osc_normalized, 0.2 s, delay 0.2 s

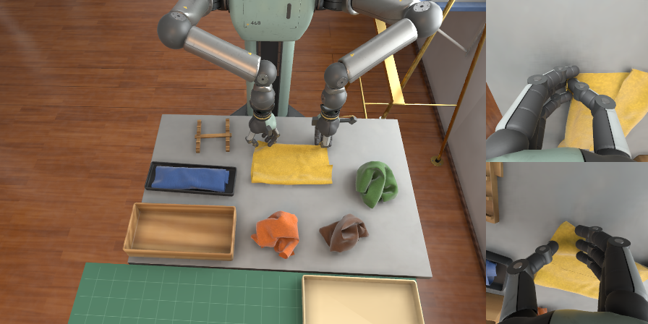R 503 -24 821, -1 -1 -100, -48 88 0, 25, tips 0 -22 145, 23 20 146, 0 21 146, -23 21 146. L 487 200 799, 2 1 -100, 100 0 2, 0, tips 0 9 146, 23 8 143, 0 -8 148, -23 3 143. Base. Camera 1269 -16 1870, -54 -6 -84, -5 100 -4

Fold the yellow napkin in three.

[0.006, 0.007, -0.023, 0.030, 0.001, -0.233, 0.60, 0.000, 0.000, 0.000, 0.000, 0.000, 0.000, 0.000, 0.000, 0.000, 0.000, 0.000, 0.000, 0.000, 0.000, 0.000, 0.000, 0.000, 0.000, 1.00, 0.000, 0.000, 0.000, 0.000, 0.000, 0.000, 0.000, 0.000, 0.000, 0.000, 0.000, 0.000, 0.000, 0.000, 0.000]
